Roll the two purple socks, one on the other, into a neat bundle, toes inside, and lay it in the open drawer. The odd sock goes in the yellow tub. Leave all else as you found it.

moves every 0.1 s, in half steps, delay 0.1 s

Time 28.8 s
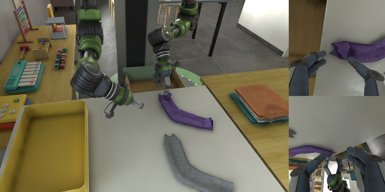C539 R494630398531577555412501548051t500466646i512533647m488533647e448587464 L529644440503600492536492407054t500536646i512465647m488465647e565595539

L506552501504502501500t500497500i500503500m500503500
L504544499t500493499i500505500m500505500
L504530497t500497500i500503500m500503500
L502516498498500500500t500498500i500502500m500502500
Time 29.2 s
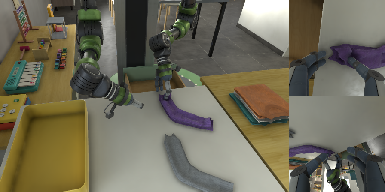C539 R494630398531577556412500548051t500466646i512533647m488533647e448587464 L530651440502600494535493407052t500535646i512466647m488466647e564595539

L502508498498500498500t500490498i500508499m500508499
L501506496t500479494i500517496m500517496
L503506493496500499500t500475492i500520495m500520495
L503502493496500499500t500474489i500523493m500522493
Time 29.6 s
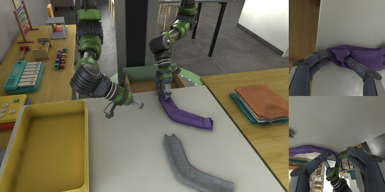C539 R494630398531577556412500548051t500466646i512533647m488533647e448587464 L530652439503600493535493407034t500525644i512474646m488473646e563595539

L501502496t500486495i500514497m500514497
R501500504 L501500496496500499500t500496501i500507500m500507500
L501502496t500501504i500503502m500502502
L501502496496500499500t500501503i500502501m500501501
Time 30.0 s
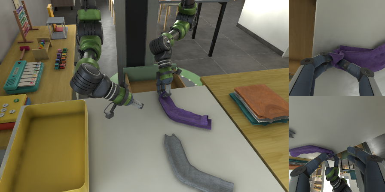C539 R494630398531577556412500548051t500466646i512533647m488533647e448587464 L531653438503600492535491407000t500506638i512489642m488490642e563595539

L501502496m500501501
L501502496498500498500t500500502i500501500
L501502496498500498500t500499501i500502500m500502500
L501502496498500498500t500493498i500507498m500506498
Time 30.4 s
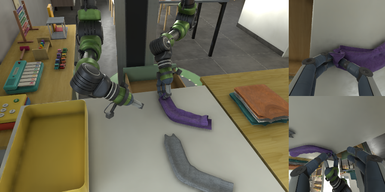C539 R494630398531577556412500548051t500466646i512533647m488533647e448587464 L531652437504599490535489407002t500508641i512490644m488490644e563595539

L501502496498500498500t500489495i500510497m500510497
L501502496t500480488i500518491m500517492
L502500498500500500500t500477486i500521490m500520491
L500500500502500502500t500477485i500521489m500520490
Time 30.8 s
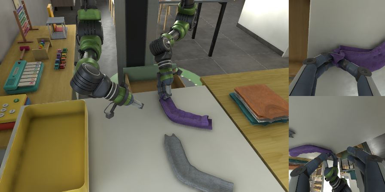C539 R494630398531577556412500548051t500466646i512533647m488533647e448587464 L532652436504599489535488407000t500506642i512491644m488492644e562596538

L500498500504500501500t500478486i500520490
L500496498511500504500
L501494496517500507500
L503488493528500511500
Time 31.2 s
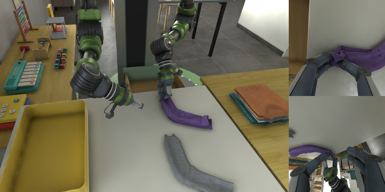C539 R494630398531577556412500548051t500466646i512533647m488533647e448587464 L532652435504600491535490407000t500505641i512492644m488492644e561596538

L502484489537500514500
L504480487545500517500
L506480485548500518500
L507480483550500518500i500520489
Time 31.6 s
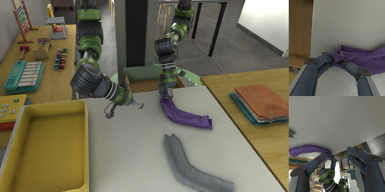C539 R494630398531577556412500548051t500466646i512533647m488533647e448587464 L532650434497600508535509407000t500505641i512492644m488492644e556598531

L509482480550500520500
L508484478550500520500
L510486478550500520500
L510488476550500518500
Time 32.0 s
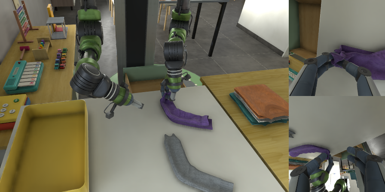C539 R494630398531577556412500548051t500466646i512533647m488533647e448587464 L533647431487593534533537413000t500505641i512493644m488492644e550599515

L510492474548500518500
L513500467541500515500
L516510461530500511500
L518514460513500504500t500485492i500514493m500514494
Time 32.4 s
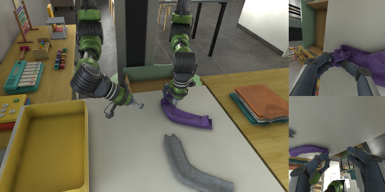C539 R494630398531577556412500548051t500466646i512533647m488533647e448587464 L534646428478579557528561426000t500505641i512493644m488492644e549598498

L516516463493500497500t500505503i500499501m500499501
L510512474476500492500t500493497i500509496m500508497
L506508487463500486500t500487493i500513494m500513494
L503504495455500483500t500491496i500509496m500509496
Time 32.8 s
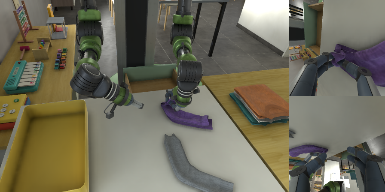C539 R494630398531577556412500548051t500466646i512533647m488533647e448587464 L537648421478578559528563427000t500507642i512492645m488492645e549596491

L502502498450500482500t500503501i500498500m500499500
L500502500448500481500t500510504i500492502m500492502
L500502500450500480500t500512504i500490502m500491502
L502502498450500480500t500516503i500486502m500486502
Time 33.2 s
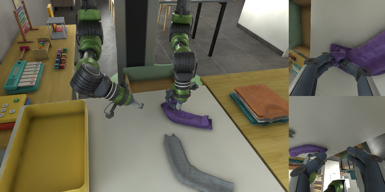C539 R494630398531577556412500548051t500466646i512533647m488533647e448587464 L538648420486591538533540415002t500509643i512491645m488490645e549598503

L501502496450502482500t500507501i500494501m500494501
L503494495455502484500t500507500i500493500m500493500
L502486498461500484500t500503500i500497500m500497500
L499470506472500489500t500506500i500493500m500493500
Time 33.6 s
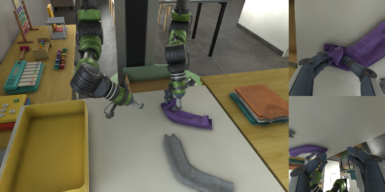C539 R494630398531577556412500548051t500466646i512533647m488533647e448587464 L538649418495599513535513407025t500522646i512480647m488480647e551599515

L493462519481500493500t500503500i500496500m500497500
L483464544485500494500t500507500i500493500m500493500
L476476563487500496500
L473488570489500496500
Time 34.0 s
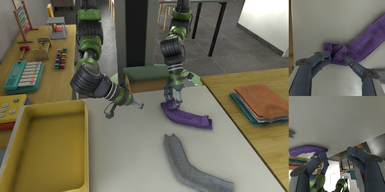C539 R494630398531577556412500548051t500466646i512533647m488533647e448587464 L538643420500600499536499407036t500527646i512474647m488474647e553599523

L476496561i500498500
L485500541496500499500
L492502524
hold
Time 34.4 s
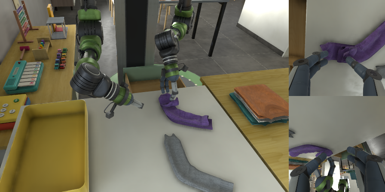C539 R494630398531577556412500548051t500466646i512533647m488533647e448587464 L534642429502600494535494407044t500531646i512470647m488470647e557598532

hold
hold
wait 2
L494504513498500498500t500503500i500496500m500496500
L492508526495500497500
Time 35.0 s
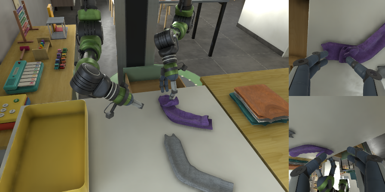C539 R494630398531577556412500548051t500466646i512533647m488533647e448587464 L534642430502600494535494407044t500532646i512470647m488470647e558597533

L487512543491500497500t500505500i500494500m500494500
L485518553489500496500m500496500
L484530549
L488540539
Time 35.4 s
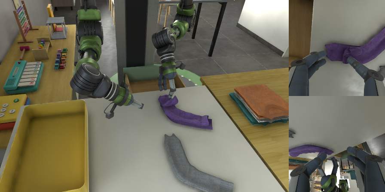C539 R494630398531577556412500548051t500466646i512533647m488533647e448587464 L533643434504599490535490407054t500536646i512465647m488465647e561596537

L492544524
L496538513
L497526507502500502500
hold
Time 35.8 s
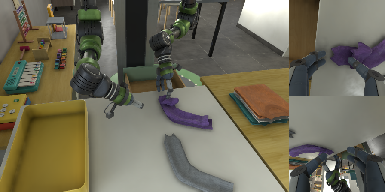C539 R494630398531577556412500548051t500466646i512533647m488533647e448587464 L531649439505599488535488407056t500537646i512464647m488464647e565595540

hold
L499502504500500500500
L499502504
hold
hold
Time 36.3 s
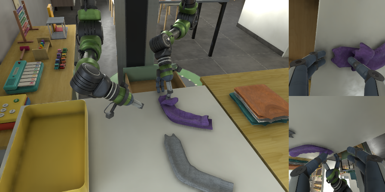C539 R494630398531577556412500548051t500466646i512533647m488533647e448587464 L531650439504599489535488407056t500537646i512464647m488464647e564595540

L498506502
L498510502
L498512502
L498514502
L499514504
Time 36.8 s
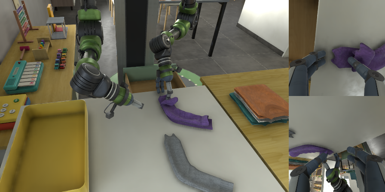C539 R494630398531577556412500548051t500466646i512533647m488533647e448587464 L531651439504599489535488407056t500537646i512464647m488464647e564595540

R499500504 L500500502
L498500502
hold
hold
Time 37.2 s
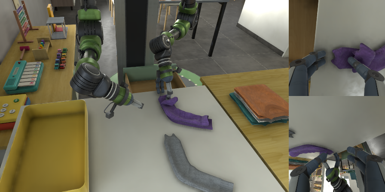C539 R494630398531577556412500548051t500466646i512533647m488533647e448587464 L531652439504599490535489407056t500537646i512464647m488464647e564595540

hold
hold
L499502504
L501504504504500501500
L500506502511500504500t500497500i500504500m500503500
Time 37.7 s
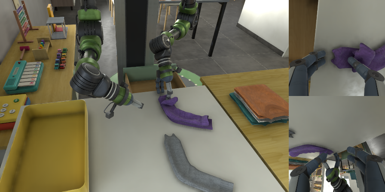C539 R494630398531577556412500548051t500466646i512533647m488533647e448587464 L531651439504599489535488407056t500537646i512464647m488464647e564595540

L502508500517498505500t500494499i500504499m500504499
L501510496519498507500t500487497i500510498m500510498
L501508494515500506500t500477493i500518496m500518496
L501506494t500476492i500520496m500520496
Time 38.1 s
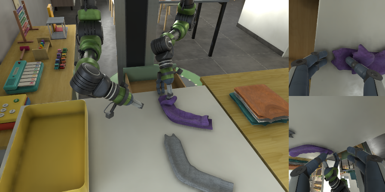C539 R494630398531577556412500548051t500466646i512533647m488533647e448587464 L532652438501600498536497407041t500528644i512470646m488470646e562596538

L503504495t500503502i500498501m500498501
L503502495t500510505i500494503m500494503
L503502495t500507505i500496503m500496503
L501502496t500496500i500505500m500505500
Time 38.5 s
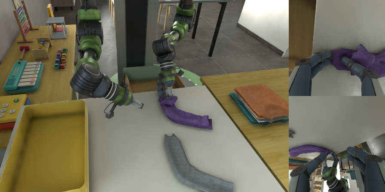C539 R494630398531577556412500548051t500466646i512533647m488533647e448587464 L532653437500600500536500407029t500522644i512475646m488476646e560596537

L501504496t500488496i500511497m500511497
L501504496t500482493i500515495m500515495
L503502495t500483493i500514495m500514495
L503500495t500486494i500512496m500512496
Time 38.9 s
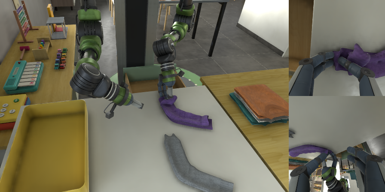C539 R494630398531577556412500548051t500466646i512533647m488533647e448587464 L532653436500600500536500407004t500508640i512487643m488488643e559597536

L503500493t500492497i500508498m500508498
L501502494i500507499m500508499
L501502494t500493498i500508498
L501502494t500489495i500511496m500511496
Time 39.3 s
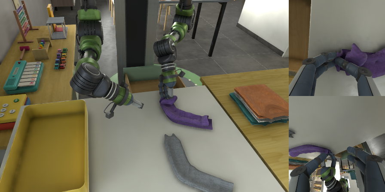C539 R494630398531577556412500548051t500466646i512533647m488533647e448587464 L533653435500600500536500407000t500504639i512492643m488492643e558597535

L501502496t500482490i500516493m500516493
L501502496t500483491
L502502498t500488494i500511495m500512495
L502500498t500488494i500512495
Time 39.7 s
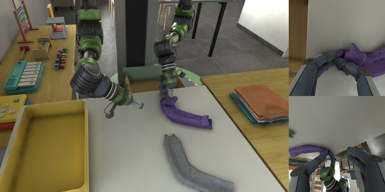C539 R494630398531577556412500548051t500466646i512533647m488533647e448587464 L533653434500600500536500407000t500504640i512492644m488492644e558597534

Lt500482489i500517492m500517492
Lt500480488i500518491m500518491
L500500502502500502500i500519491m500519491
L500498500
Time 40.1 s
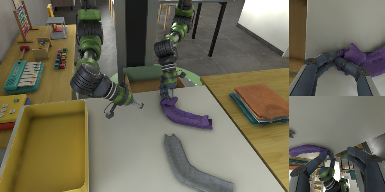C539 R494630398531577556412500548051t500466646i512533647m488533647e448587464 L534653433500600500536500407000t500503640i512492644m488492644e558597534

L501494496509500505500t500480487i500519490m500519490
L503490491515500506500t500479487i500519490
L502488489519500507500m500520490
L504486489519500507500
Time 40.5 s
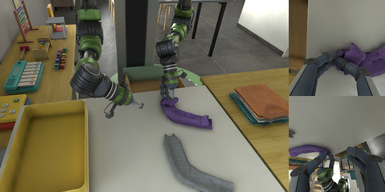C539 R494630398531577556412500548051t500466646i512533647m488533647e448587464 L534652432498600505536506407000t500503640i512493644m488492644e556598532

hold
hold
hold
hold
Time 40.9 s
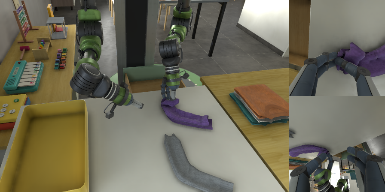C539 R494630398531577556412500548051t500466646i512533647m488533647e447587464 L534650431495599512535513407000t500503640i512493644m488493644e554598527

hold
hold
L502498500507502503500i500520490
L506492497515504506500
L513486494528506509500
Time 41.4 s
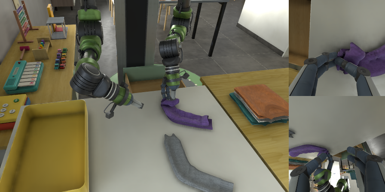C539 R494630398531577556412500548051t500466646i512533647m488533647e447587464 L534650431495599513535514407000t500503640i512493644m488493644e554599527

L517480491539508514500
L518480487545510515500
L518482485547512516500
L515486483549514516500
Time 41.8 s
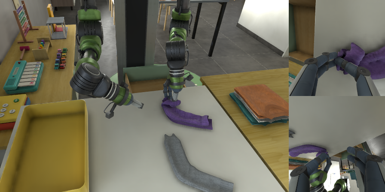C539 R494630398531577556412500548051t500466646i512533647m488533647e447587464 L536647430490595530530532410000t500503640i512493644m488493644e551599517

L513488480549514514500
L510492474547516512500
L506498466542518511500
L503506457532520507500
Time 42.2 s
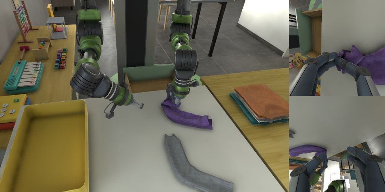C539 R494630398531577556412500548051t500466646i512533647m488533647e447587464 L538645427486583555521556420000t500503640i512493644m488493644e549598500

L498514452517520503500
L496514456496516501500t500486492i500513493m500514493
L494514466477510498500t500505503i500499501m500499501
L497508480462506494500t500493498i500509497m500509497
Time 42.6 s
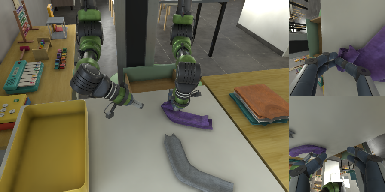C539 R494630398531577556412500548051t500466646i512533647m488533647e447587464 L539646420490574566511567426000t500503640i512493644m488493644e548595486

L499506492454502494500t500488494i500513494m500513494
L500502498448500493500t500493496i500509496m500509496
L500502500446500493500t500504501i500499499m500500499
L500502500446500493500t500514504i500490501m500491501
